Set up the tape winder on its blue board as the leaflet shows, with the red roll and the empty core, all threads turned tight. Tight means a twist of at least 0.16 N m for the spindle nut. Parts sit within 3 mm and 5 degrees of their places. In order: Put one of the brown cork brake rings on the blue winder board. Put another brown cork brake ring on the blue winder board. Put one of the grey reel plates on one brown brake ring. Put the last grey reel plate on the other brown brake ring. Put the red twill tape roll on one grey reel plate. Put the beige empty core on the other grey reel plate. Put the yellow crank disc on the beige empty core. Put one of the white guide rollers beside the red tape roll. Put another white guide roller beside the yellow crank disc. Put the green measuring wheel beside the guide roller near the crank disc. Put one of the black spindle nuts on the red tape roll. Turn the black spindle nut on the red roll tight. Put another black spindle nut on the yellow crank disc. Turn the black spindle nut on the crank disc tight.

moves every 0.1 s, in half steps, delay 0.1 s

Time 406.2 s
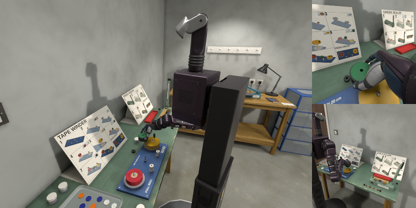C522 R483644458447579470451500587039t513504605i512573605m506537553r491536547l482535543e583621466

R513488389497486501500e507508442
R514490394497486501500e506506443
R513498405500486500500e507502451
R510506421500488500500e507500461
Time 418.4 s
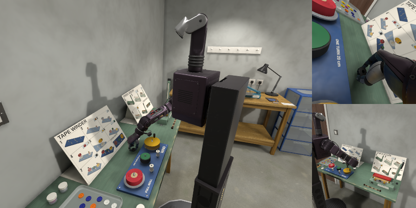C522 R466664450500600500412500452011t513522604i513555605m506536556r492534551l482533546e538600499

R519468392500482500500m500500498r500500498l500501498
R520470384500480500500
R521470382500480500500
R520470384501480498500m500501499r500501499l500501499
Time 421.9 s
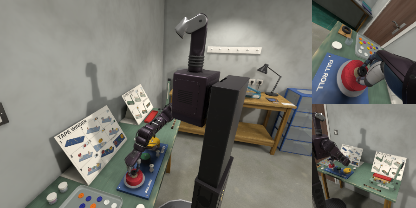C522 R476653393500600497433498426018t511518604i515559605m506537556r492534549l482534544e523609470

Rt491508500i509493500m500500501
Rt499510500i501491499m500500501r500500501l500500501
Rt507513499i494488497l500500501
Rt510513498i492487496m500500501
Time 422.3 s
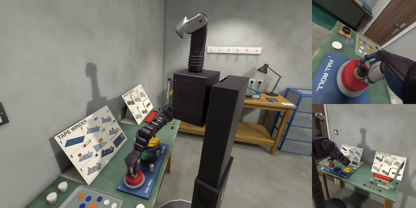C522 R476653393500600497433498426007t498525604i528552605m506537557r492534551l482534545e523609470

Rt511508499i493490496r500500501
Rt511508499
Rt511508498i494490496m500500501
Rt512509498i494490496
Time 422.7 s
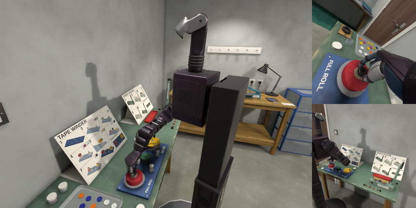C522 R476653393500600497433498426005t501526604i524551605m506537558r492534552l482534546e523609470

Rt512510497i494490496l500500501
Rt512511497i494489496
Rt511513496i495488495
Rt510514496i496487495
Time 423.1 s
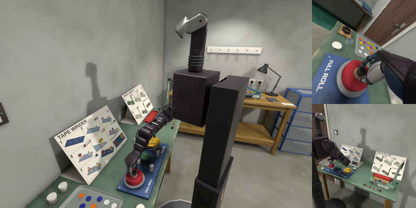C522 R476653392500600497433498426010t506523605i519554606m506537559r492534552l482534547e523609470

hold
Rt503499500i498501500
Rt501496500i500504500
Rt499496500
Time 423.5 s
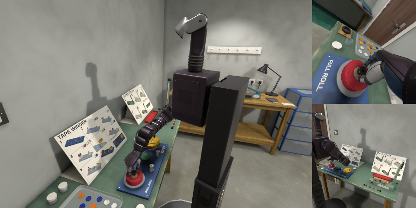C522 R475653393500600497433498426013t513521605i512556605m506537559r492534552l482534547e523609470

Rt495498499i505502499
Rt489501500i510499500
Rt486505500i513495500
Rt488507500i511494500
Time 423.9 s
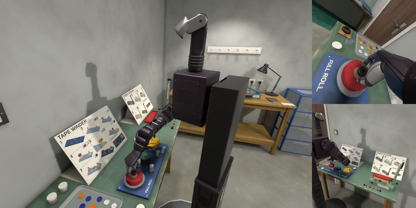C522 R476653393500600497433498426017t508518604i517559605m506537559r492534552l482534547e523609470

Rt496509499i504492499
Rt505511499i497489498
Rt511513498i493487496
Rt512508499
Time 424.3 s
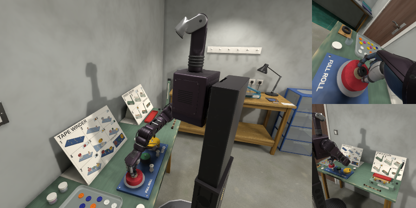C522 R476653393500600497433498426004t499527604i527551605m506537559r492534552l482534547e523609470

Ri494490497
Rt511508499i494490497
Rt511509498i493490496
R501500498t512510497i493490495
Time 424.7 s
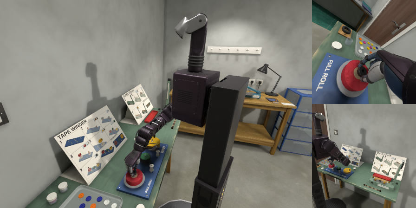C522 R475653393500600497433498426006t502526604i524551605m506537559r492534552l482534547e523609470

Rt512510497i493490495
Rt512512496i494489495
Rt511513496i495488496
Rt510514496
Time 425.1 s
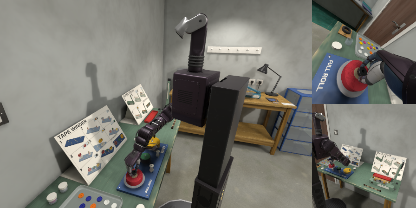C522 R476653392500600497433498426012t509522604i515555605m506537559r492534552l482534547e523609470

Rt504500500i497500500
Rt502498500i498503500
Rt501496500i499504500
Rt499497500i503503500
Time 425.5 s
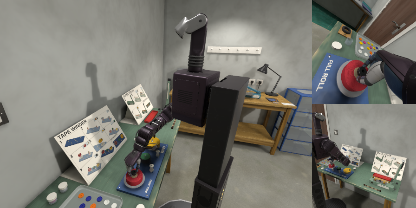C522 R476653393500600497433498426015t512520605i512558605m506537559r492534552l482534547e523609470

Rt492500500i508500500
Rt487504500i513496500
Rt486507500i512493500
Rt493508499i507493499
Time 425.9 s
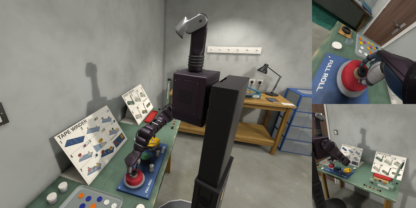C522 R476653392500600497433498426015t503520605i523557605m506537559r492534552l482534547e523609470

Rt502510499i500491498
Rt509513499i494488497
Rt510512498i493487496
Rt511508499i494490497
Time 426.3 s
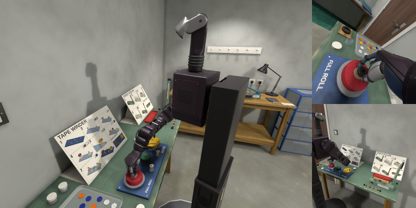C522 R476653393500600497433498426003t500527604i525550605m506537559r492534552l482534547e523609470

Rt511508499i494491497
Rt512508498
Rt512509498i493491496
Rt512510497
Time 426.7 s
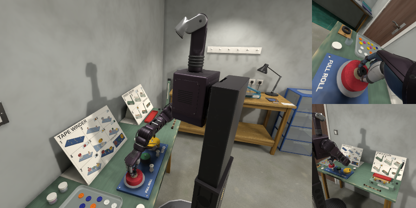C522 R476653392500600497433498426007t502525604i523551605m506537559r492534552l482534547e523609470

Rt512511496i494490495
Rt511513496i495489496
Rt510514496i496488496
hold
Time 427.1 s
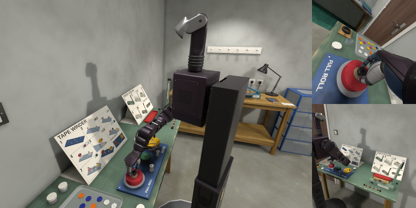C522 R475653392500600497433498426011t509522604i516555605m506537559r492534552l482534547e523609470

Rt503499500i498502500
Rt502496500i499504500
Rt499496500i500504500
Rt494498500i505502500
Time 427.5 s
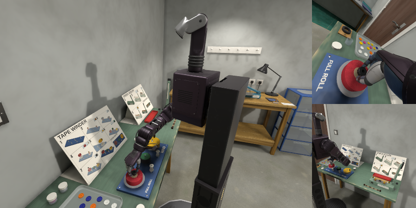C522 R476653393500600497433498426016t513519605i513558605m506537559r492534552l482534547e523609470

Rt488502500i511498500
Rt486506500i513494500
Rt490508499i510493499
Rt498509499i502492499
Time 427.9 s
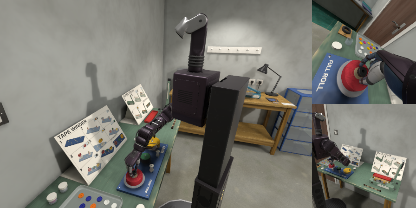C522 R476653393500600497433498426013t500521605i525556606m506537559r492534552l482534547e523609470

Rt507512499i496489498
Rt510513498i493487496
Rt512508500i494490497
Rt511508499
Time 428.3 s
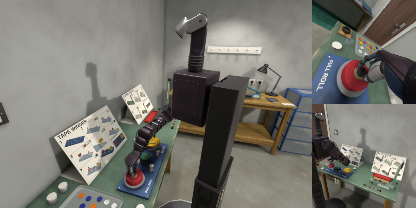C522 R476653393500600497433498426003t500528604i525550605m506537559r492534552l482534547e523609470

Rt512508499i494491496
Rt511509498i493490496
Rt512510497i493490495
Rt512511496i494490495
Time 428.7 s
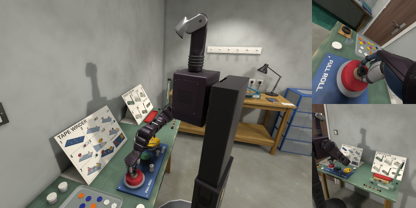C522 R476653392500600497433498426008t503524605i522552606m506537559r492534552l482534547e523609470

Rt511512496i495489495
Rt510513496i496488496
Rt509514496
Rt503500500i497501500
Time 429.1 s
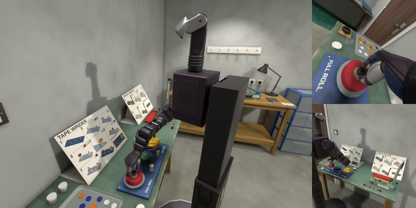C522 R475653392500600497433498426012t511522605i514555605m506537559r492534552l482534547e523609470

Rt501497500i499504500
Rt500496500i500504500
Rt497497500i504503500
Rt491500500i509500500
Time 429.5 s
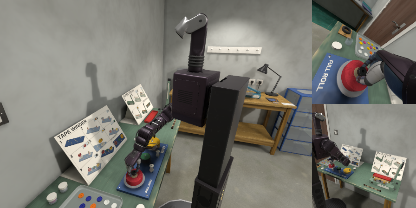C522 R476653392500600497433498426017t512519605i513559605m506537559r492534552l482534547e523609470

Rt487504500i513496500
Rt487507500i512493500
Rt494508499i505492499
Rt503511499i498489498
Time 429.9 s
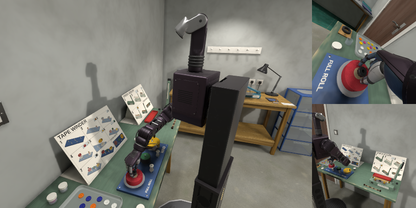C522 R476653392500600497433498426011t498522605i527555605m506537559r492534552l482534547e523609470

Rt510513498i493487496
Rt512509499i493490497
hold
Rt511508499
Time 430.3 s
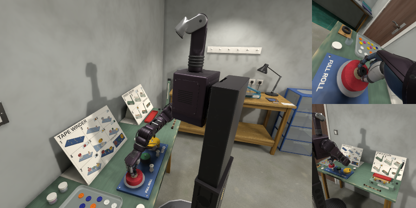C522 R476653393500600497433498426005t501526604i525551605m506537559r492534552l482534547e523609470

Rt511510498i494490496
Rt511510497
Rt512511497i494490496
Rt512512496i495489495
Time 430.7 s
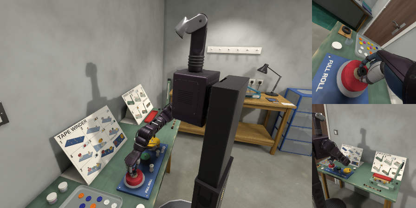C522 R476653392500600497433498426009t504523605i521553605m506537559r492534552l482534547e523609470

Rt511513496i495488495
hold
Rt503500500i496500500
Rt501498500i498503500
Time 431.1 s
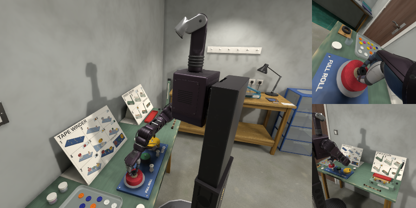C522 R475653393500600497433498426012t512522605i514555605m506537559r492534552l482534547e523609470

Rt501496500i499505500
Rt499497500i502503500
Rt493499500i507501500
Rt488503500i512497500
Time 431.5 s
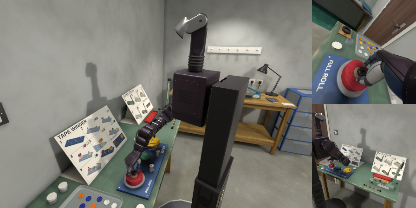C522 R476653392500600497433498426018t512518605i514560605m506537559r492534552l482534547e523609470

Rt486507500i513494500
Rt491508499i508493499
Rt500510499i501491499
Rt508512498i495488497
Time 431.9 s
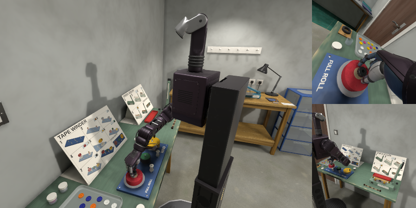C522 R476653392500600497433498426006t498526604i527552605m506537559r492534552l482534547e523609470

Rt511513498i493487496
Rt512508499i494490497
hold
Ri493490496
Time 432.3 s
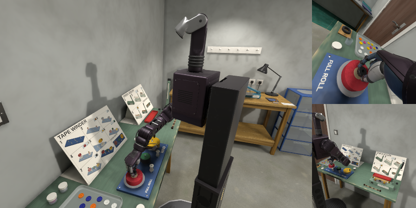C522 R476653393500600497433498426005t501527604i525551605m506537559r492534552l482534547e523609470

Rt511509498
Rt512510497i493490495
Rt512511496i494489495
Rt512513496
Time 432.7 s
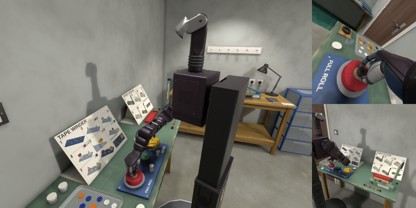C522 R476653392500600497433498426010t505523604i520553605m506537559r492534552l482534547e523609470

Rt511514496i496488496
hold
Rt504500500i497501500
Rt502496500i499504500
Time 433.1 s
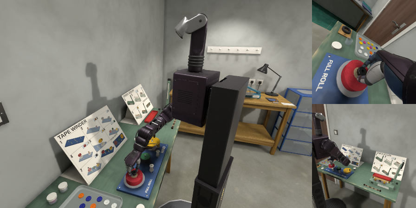C522 R475653393500600497433498426012t512521605i513556605m506537559r492534552l482534547e523609470

Ri501504500
Rt496498500i505502500
Rt489501500i510499500
Rt486505500i513495500
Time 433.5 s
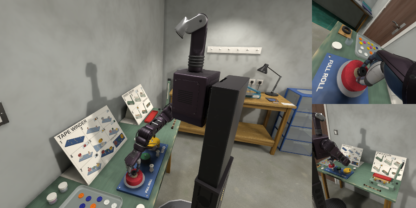C522 R476653392500600497433498426018t511518605i516559605m506537559r492534552l482534547e523609470

Rt488507499i511494499
Rt496509499i504492499
Rt505511499i497489498
Rt510513499i493487497
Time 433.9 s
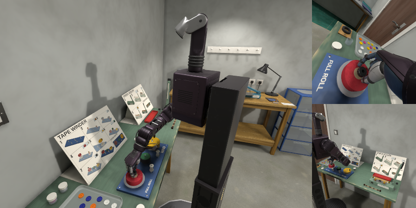C522 R476653392500600497433498426006t498526604i527552605m506537559r492534552l482534547e523609470

Rt511509500
Rt511508499i494491497
R501502498i494491496
Rt511509498i493491496
Rt512510497
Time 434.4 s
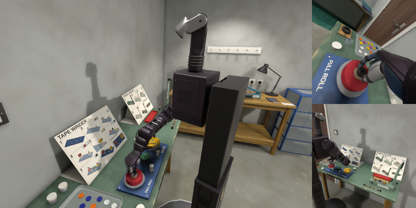C522 R476653392500600497433498426006t502526605i524551605m506537559r492534552l482534547e523609470

Rt513511497i494490496
Rt512512496i494489495
Rt511513496i495488496
Rt510514496
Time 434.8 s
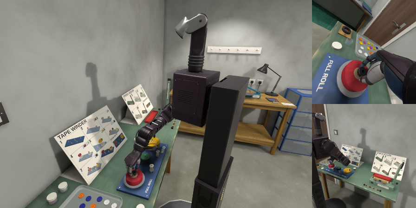C522 R476653392500600497433498426011t507522605i518554605m506537559r492534552l482534547e523609470

Rt504500500i498500500
R500500500t503498500i499503500
Rt501496500i499504500
Rt498497499i502503499
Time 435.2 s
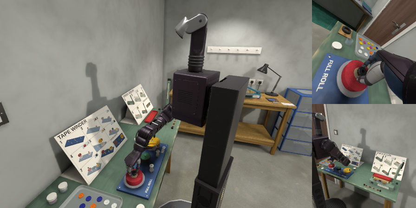C522 R476653392500600497433498426014t512520605i513557606m506537559r492534552l482534547e523609470

Rt492500500i508500500
Rt487504500i513497500
Rt487507500i513494500
Rt493508499i507493499
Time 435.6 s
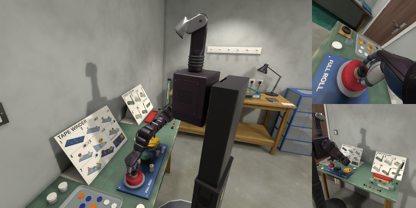C522 R476653393500600497433498426016t505519605i521558605m506537559r492534552l482534547e523609470

Rt501510499i499490498
Rt508512499i493487497
Rt510513499i493487497
Rt511508499i494491497
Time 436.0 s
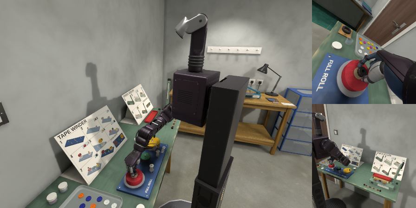C522 R476653393500600497433498426004t500527604i526550604m506537559r492534552l482534547e523609470

Rt511508499
Rt512508498i494491496
Rt512509498i494491496
Rt512510497i493490496
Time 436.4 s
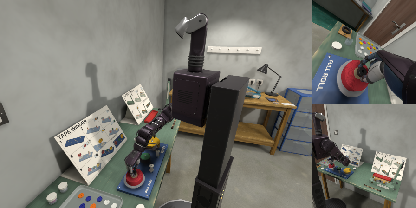C522 R476653392500600497433498426006t502525604i524551605m506537559r492534552l482534547e523609470

Rt512512497
Rt511513496i495489495
Ri497488496
Rt508514496
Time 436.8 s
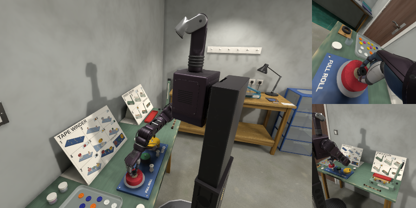C522 R476653392500600497433498426011t509522605i517554605m506537559r492534552l482534547e523609470

Rt502499500i497502500
Rt501496500i498504500
Rt499496499i500504499
Rt495498499i506502499
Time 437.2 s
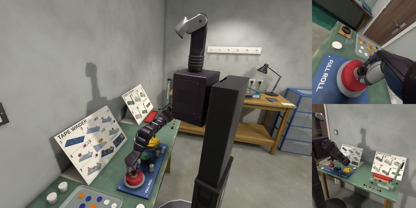C522 R476653393500600497433498426015t512520605i512557605m506537559r492534552l482534547e523609470

Rt489502500i511498500
Rt486505500i513495500
Rt490507500i510493500
Rt498509499i503492499
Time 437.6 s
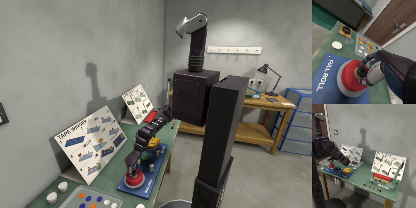C522 R476653392500600497433498426013t500521604i525556605m506537559r492534552l482534547e523609470

Rt506512499i496489498
Rt510513499i492487497
Rt511509500i493490497
Rt511509499i494491497
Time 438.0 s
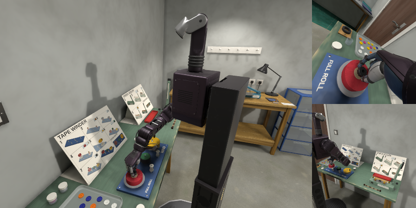C522 R476653393500600497433498426004t500527604i525550605m506537559r492534552l482534547e523609470

Rt512509498
Ri495491496
Rt511511497i494490496
Rt511512496
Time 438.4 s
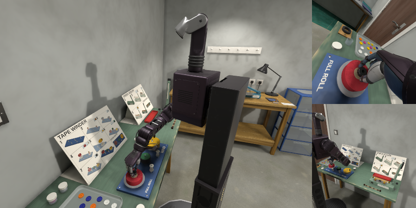C522 R476653392500600497433498426008t503524605i523552605m506537559r492534552l482534547e523609470

Rt511513496i494489495
Rt510514496
Rt509514496i497487496
Rt502500500i497501500
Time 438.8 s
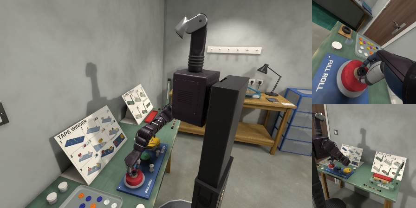C522 R475653392500600497433498426012t510522605i515555605m506537559r492534552l482534547e523609470

Rt501497500i498504500
Rt500496499i500504499
Rt497497499i504503499
Rt491500500i509500500
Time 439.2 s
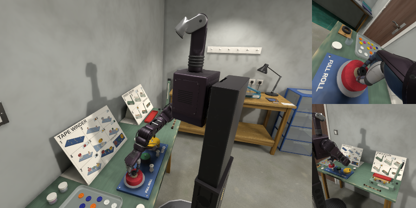C522 R476653392500600497433498426016t513519605i513558605m506537559r492534552l482534547e523609470

Rt486504500i513496500
Rt487507500i512493500
Rt494509500i505492500
Rt503511500i498490499
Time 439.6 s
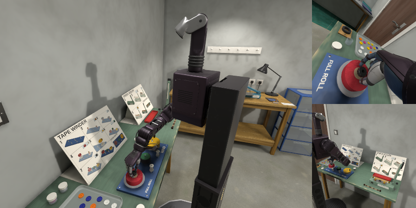C522 R476653392500600497433498426011t498522604i527555605m506537559r492534552l482534547e523609470

Rt509513499i493487497
Rt512509499i493489497
hold
Rt511509498i494490496
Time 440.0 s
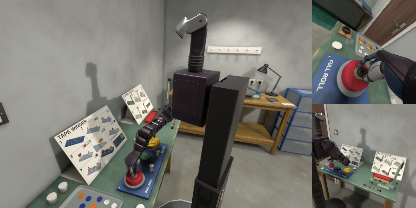C522 R476653393500600497433498426004t500527605i525550605m506537559r492534552l482534547e523609470

Rt511509498i494490496
Rt512510497i494490495
Rt512511497i494490495
Rt512512496i494489495
